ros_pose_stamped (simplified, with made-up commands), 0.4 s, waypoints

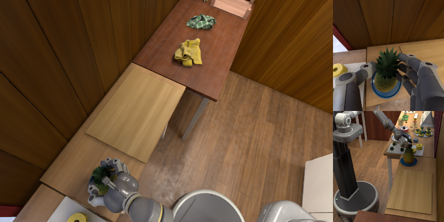R 640 225 226, 79 4 -61, 5 -100 0, 58, tips 0 -45 176, 30 31 178, 0 37 178, -30 28 178. Camera 458 226 952, 23 -43 -87, -76 -64 12
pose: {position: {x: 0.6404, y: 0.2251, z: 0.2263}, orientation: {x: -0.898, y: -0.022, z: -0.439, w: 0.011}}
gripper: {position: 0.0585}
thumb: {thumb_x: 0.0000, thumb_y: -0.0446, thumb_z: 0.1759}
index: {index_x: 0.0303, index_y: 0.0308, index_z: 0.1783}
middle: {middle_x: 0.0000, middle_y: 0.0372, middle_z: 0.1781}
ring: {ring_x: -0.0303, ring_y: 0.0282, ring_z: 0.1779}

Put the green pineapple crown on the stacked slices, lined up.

pose: {position: {x: 0.6407, y: 0.2256, z: 0.2173}, orientation: {x: -0.898, y: -0.023, z: -0.439, w: 0.011}}
gripper: {position: 0.0438}
thumb: {thumb_x: 0.0000, thumb_y: -0.0316, thumb_z: 0.1734}
index: {index_x: 0.0303, index_y: 0.0230, index_z: 0.1763}
middle: {middle_x: 0.0000, middle_y: 0.0320, middle_z: 0.1773}
ring: {ring_x: -0.0303, ring_y: 0.0229, ring_z: 0.1768}
